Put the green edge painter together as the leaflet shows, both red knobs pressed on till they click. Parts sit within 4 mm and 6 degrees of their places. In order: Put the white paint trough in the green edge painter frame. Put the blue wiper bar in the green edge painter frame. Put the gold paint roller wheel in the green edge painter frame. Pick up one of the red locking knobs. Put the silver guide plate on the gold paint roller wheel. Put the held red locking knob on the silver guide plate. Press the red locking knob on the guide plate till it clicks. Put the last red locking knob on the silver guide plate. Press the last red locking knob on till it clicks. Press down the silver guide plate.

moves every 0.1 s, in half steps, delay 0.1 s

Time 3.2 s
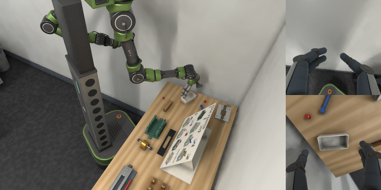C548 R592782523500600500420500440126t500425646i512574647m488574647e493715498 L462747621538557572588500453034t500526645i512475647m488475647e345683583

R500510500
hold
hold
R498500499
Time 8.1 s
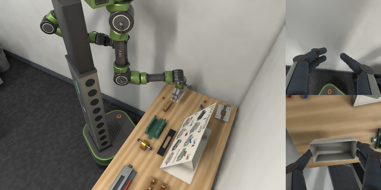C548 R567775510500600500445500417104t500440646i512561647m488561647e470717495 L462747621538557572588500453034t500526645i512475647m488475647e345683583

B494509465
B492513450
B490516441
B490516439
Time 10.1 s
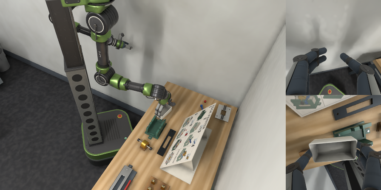C548 R535772467505600497436501423104t500440646i512561647m488561647e444716495 L475747615557557559572500430034t500526645i512475647m488475647e352683611

R438484430494470493500
R459498451495478496500
R475516469
R490522486498494499500
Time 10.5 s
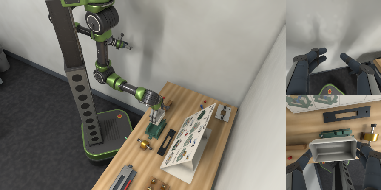C548 R526770457510599495450501413104t500440646i512561647m488561647e444716498 L475747615557557559572500430034t500526645i512475647m488475647e352683611

R498522495
R501516498
R500512500
R500508500
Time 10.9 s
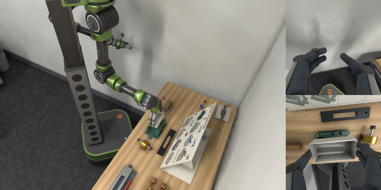C548 R525774455511599494451500413104t500440646i512561647m488561647e444716498 L475747615557557559572500430034t500526645i512475647m488475647e352683611

R500506500
hold
R500504500
hold
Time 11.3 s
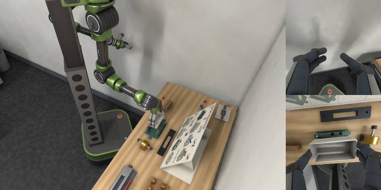C548 R525775455511599494451500413104t500440646i512561647m488561647e444716497 L475747615557557559572500430034t500526645i512475647m488475647e352683611

hold
hold
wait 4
R499514502500502500500
R500528504
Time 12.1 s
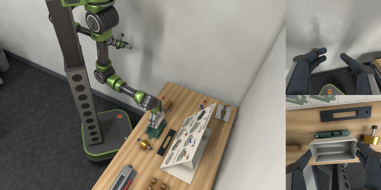C548 R525775455511599494451500413104t500440646i512561647m488561647e444716498 L475747615557557559572500430034t500526645i512475647m488475647e352683611

R500532504
R499524502
R500518500
R500514500
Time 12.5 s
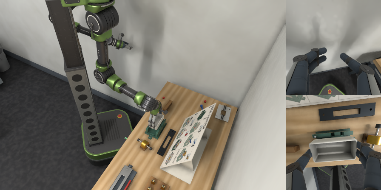C548 R525779456510599494450500413104t500440646i512561647m488561647e444716498 L475747615557557559572500430034t500526645i512475647m488475647e352683611

R497512501
R495508502
R495506502501500503500
R497504501
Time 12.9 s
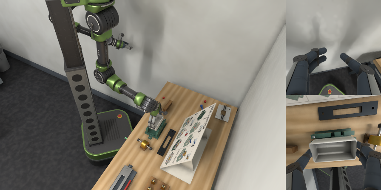C548 R525782456510599494451500413104t500440646i512561647m488561647e444716498 L475747615557557559572500430034t500526645i512475647m488475647e352683611

R500508500504500508500
R503512499505500510500
R505518498507500511500
R505524498507500511500
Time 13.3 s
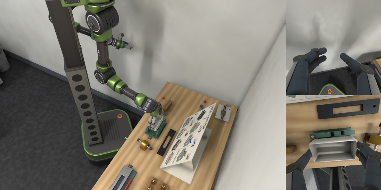C548 R525783456507600496450500413104t500440646i512561647m488561647e445716496 L475747615557557559572500430034t500526645i512475647m488475647e352683611

R505532498507500509500
R505536498505500508500
R503538497
R501536498
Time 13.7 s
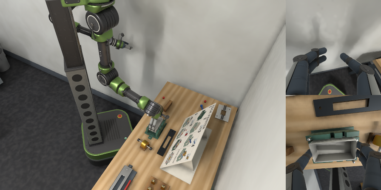C548 R526788456501600499451500413104t500440646i512561647m488561647e449717493 L475747615557557559572500430034t500526645i512475647m488475647e352683611

R500532500
R500524500
R500516500
hold
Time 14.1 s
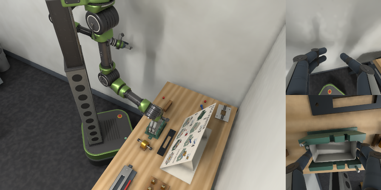C548 R526794456500600500451500413104t500440646i512561647m488561647e451717491 L475747615557557559572500430034t500526645i512475647m488475647e352683611

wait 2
Rt500513501i500489501m500489501
Rt500499500i500500501m500500501
R500502500t500499500i500501500m500501500
Rt500498500i500502500m500502500
Rt500497500i500503500m500503500
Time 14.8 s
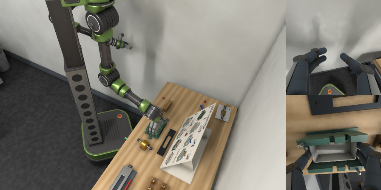C548 R526795456500600500451500413108t500437646i512563647m488563647e451717491 L475747615557557559572500430034t500526645i512475647m488475647e352683611

Rt500494500i500506500m500506500
R500500500t500494500
hold
hold
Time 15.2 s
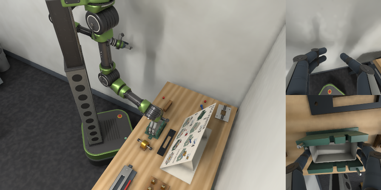C548 R526795455500600500451500413121t500430645i512569647m488569647e451717491 L475747615557557559572500430034t500526645i512475647m488475647e352683611

hold
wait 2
R500478500 L511498483500508500500
R500456500 L522498463499516502500
R500434500 L537496435499528502500
